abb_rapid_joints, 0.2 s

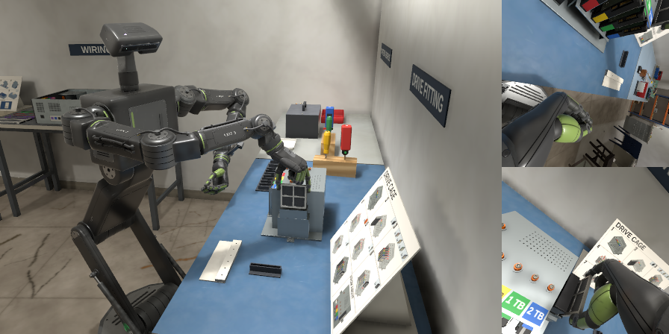R joints 86 1 -82 64 57 -68 46, 601 100 181, -1 0 -100, 94 35 -1, 52, tips 15 2 124, 15 93 127, 6 45 63, -10 42 56, -22 42 51. L joints 47 81 -100 138 -146 2 -29, 257 97 112, -1 -100 4, -53 5 85, 0, tips 15 -44 124, 21 -54 126, 4 -51 125, -13 -51 121, -28 -53 109. Torso joints 419. Base. Camera 1088 -865 676, -52 77 -37, 84 55 -3
T_ROB_R: MoveAbsJ [85.6,0.5,-82.3,63.7,57.4,-68.1,46.2], vmax, fine, tool0;
T_ROB_R: g_MoveTo 51.9;
T_ROB_R: Set_thumb [15.2,1.9,124.3];
T_ROB_R: Set_index [15.3,93.0,126.6];
T_ROB_R: Set_middle [6.4,44.6,62.8];
T_ROB_R: Set_ring [-9.8,42.1,56.1];
T_ROB_R: Set_little [-21.9,41.7,51.1];
T_ROB_L: MoveAbsJ [47.4,80.9,-100.1,138.3,-145.6,2.0,-28.9], vmax, fine, tool0;
T_ROB_L: g_MoveTo 0.0;
T_ROB_L: Set_thumb [14.8,-44.1,124.2];
T_ROB_L: Set_index [21.1,-54.2,125.8];
T_ROB_L: Set_middle [4.4,-50.6,125.4];
T_ROB_L: Set_ring [-12.8,-50.8,121.5];
T_ROB_L: Set_little [-27.7,-52.9,109.3];
Set_torso [419.3];
Set_base [0.0,0.0,0.0];

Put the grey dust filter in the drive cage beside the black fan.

T_ROB_R: MoveAbsJ [84.9,0.4,-82.6,63.8,56.7,-67.6,46.7], vmax, fine, tool0;
T_ROB_R: g_MoveTo 36.9;
T_ROB_R: Set_thumb [15.8,16.0,124.3];
T_ROB_R: Set_index [15.8,83.1,127.9];
T_ROB_R: Set_middle [6.4,44.6,62.7];
T_ROB_R: Set_ring [-10.0,41.9,56.2];
T_ROB_R: Set_little [-21.4,41.3,51.1];
T_ROB_L: MoveAbsJ [47.4,80.9,-100.0,138.3,-145.6,2.0,-28.9], vmax, fine, tool0;
T_ROB_L: Set_thumb [14.8,-48.0,123.0];
T_ROB_L: Set_index [20.8,-51.2,124.8];
T_ROB_L: Set_middle [4.5,-49.6,124.9];
T_ROB_L: Set_ring [-12.8,-50.7,121.5];
T_ROB_L: Set_little [-27.7,-53.1,109.3];
